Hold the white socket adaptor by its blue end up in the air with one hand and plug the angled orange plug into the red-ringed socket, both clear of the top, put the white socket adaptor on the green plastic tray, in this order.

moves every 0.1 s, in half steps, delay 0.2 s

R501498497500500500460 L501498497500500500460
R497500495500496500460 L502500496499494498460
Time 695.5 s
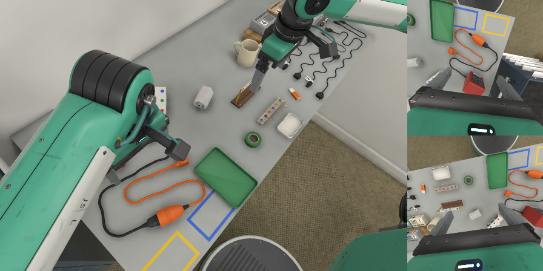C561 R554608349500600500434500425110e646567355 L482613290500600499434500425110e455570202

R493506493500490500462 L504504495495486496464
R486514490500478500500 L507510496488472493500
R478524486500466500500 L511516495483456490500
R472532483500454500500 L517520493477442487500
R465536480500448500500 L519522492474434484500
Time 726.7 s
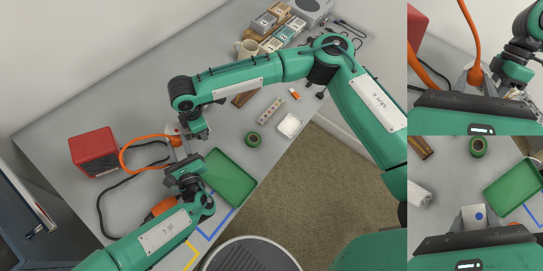C561 R518669341532595503535491407046e590597356 L498660327467510594581453534036e459603221

L497496499503502501500
L500494500494486499500
L501494502500496500500
L496498501508514502500e489500483
Re493500497 L497496499503504501500
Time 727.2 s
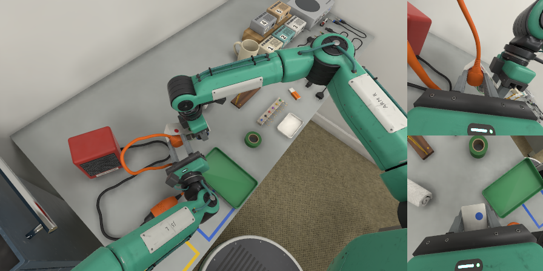C561 R518669341532595503535491407046e590597356 L498660328464511593580453537036e460604222

L503494501494486499500
L501492502500496500500
L497500499508514502500
L496496501503504501500
L500494500493486497500
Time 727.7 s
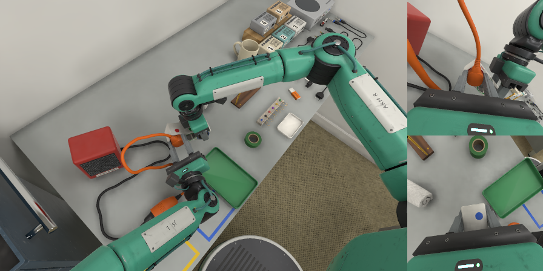C561 R519669341532595503534492406046e590596356 L498660328467510594581453534036e460603223

L501496502500496500500
L497498502508514502500
L496498498506510501500
L499496496500496500500
R504498495498498501500 L506494491497494499500
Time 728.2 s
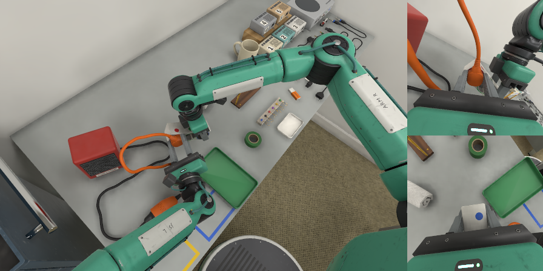C561 R518670341532595504534492406046e590596355 L498660328469508595582452531036e459604221

R504498492498502501500 L508494487
L504494488
hold
hold
hold
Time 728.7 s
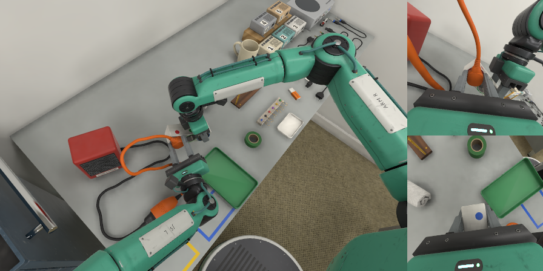C561 R519669340532595503535491407046e591596356 L498660326467510594581453534036e459604221

L502496496502500499516
hold
L501498494
hold
R501494497498500501500 L501498494
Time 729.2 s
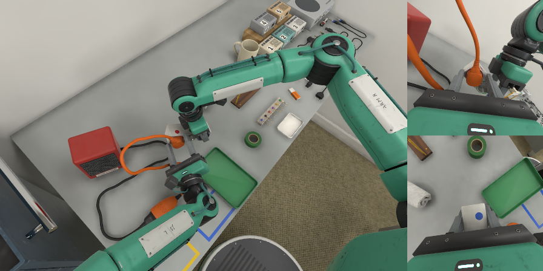C561 R519670340533594503534491406046e590596356 L498659326467510594581452534052e459604221

L505498487e500496500
L511496473
L515490451
L518486427
R501496494498502501500 L512476407e475484456
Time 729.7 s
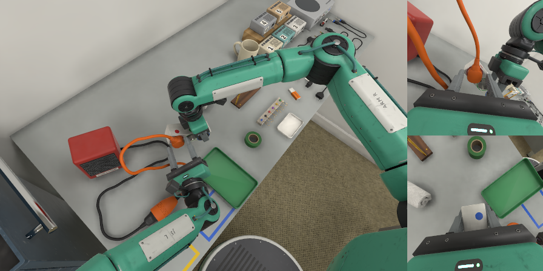C561 R519670340533594503534491406046e590596355 L500659322467510594581452534052e458603220

R503496493500504500500 L505466400
R510494483499512498500 L490456403
R521494471501520497500 L476452412
R535494455500532493500 L462448427e467482394
R544492444500544490500 L454446439e470476388
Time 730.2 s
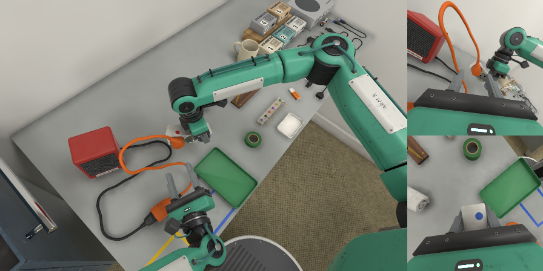C561 R520669338535594501528490405046e590596356 L500651298467510594581452534052e451599206

R548490439499548488500 L452448451
R550492435499550488500 L456452457
R550494435499550488500 L469464468e493488422
R548492436499550488500 L479476480e494512438
R548492436499552488500 L490488490
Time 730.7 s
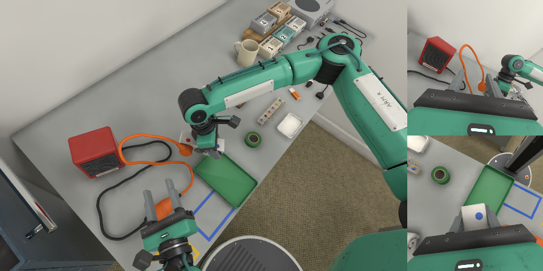C561 R532668323542590487487491401046e595597357 L488638284467510594581452534052e445590180

R547492437500550490500 L497494495501500502500
R546504440500548490500e532506507
R543514442500546490500e529510507
R537528448500542490500e526516506
R531536457500534493500
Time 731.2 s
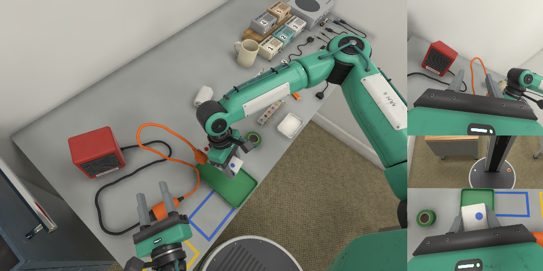C561 R544669306542585468445496417046e604599360 L486636282467509594581453534052e444592171

R520530472501522497500
R512518485502512499500
R505508494
R504504495501504502500
hold
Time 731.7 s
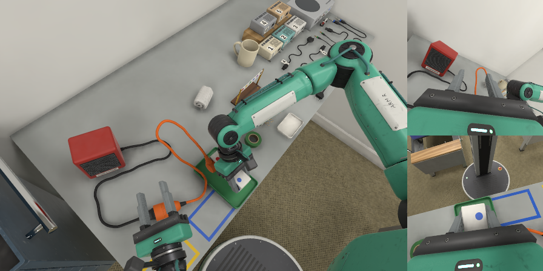C561 R550676298539583459427500431046e609603361 L486636283467509594581453534052e444592171

R502500496
hold
R502498499 L502498499
hold
hold
hold
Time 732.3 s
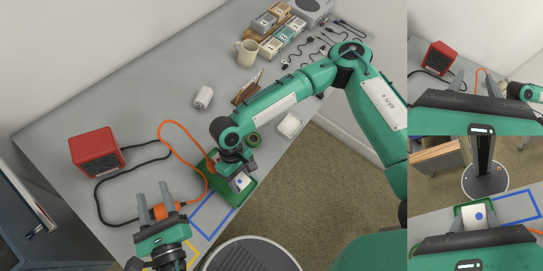C561 R551677298538583459426500432046e609604361 L486636283467509594581453534052e444592171

hold
R500504500
R500512500503502501500
R498522501
R498530501
R498538501
R498538501
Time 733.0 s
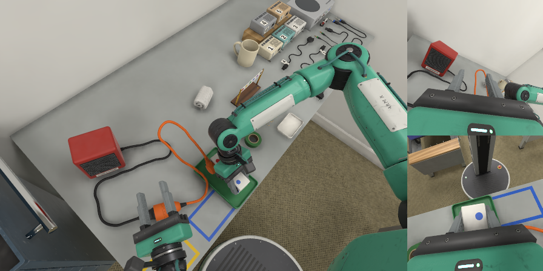C561 R550681298538583459426501433046e608605361 L486636283467509594581453534052e444592172

R500530500
R502520499
R502510499
R502504499
hold
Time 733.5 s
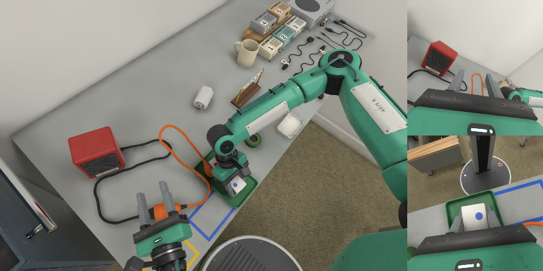C561 R550689299537583459426500433046e607610360 L486636283467509594581453534052e444592172

hold
hold
R502504499499500498530
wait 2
R502498499
R503496498e492492498
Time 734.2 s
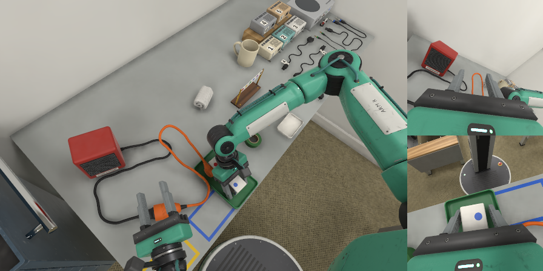C561 R550690299537583459426500433075e607611360 L486636283467509594581453534052e444592172

R505492494e498490501
R511482488
R518472480
R523456477500500500528
R524442474
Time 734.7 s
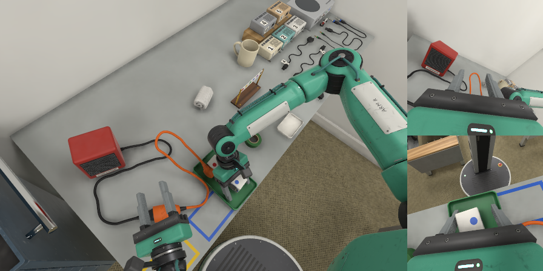C561 R551688297537583459426500433076e607609360 L486636283467509594581453534052e444592172

R520432477
R516430482
R511440488e507470503
R505456494e499472498
R503476498e500484500
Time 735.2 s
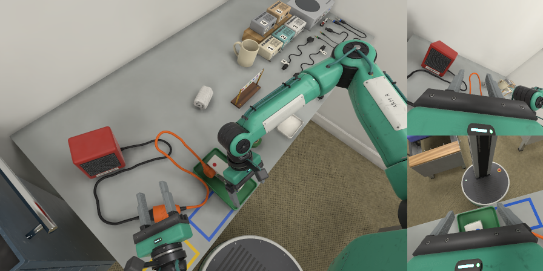C561 R556673292537583459426500433104e612603361 L486636283467509594581453534052e444592171

R502490499
hold
hold
hold
hold
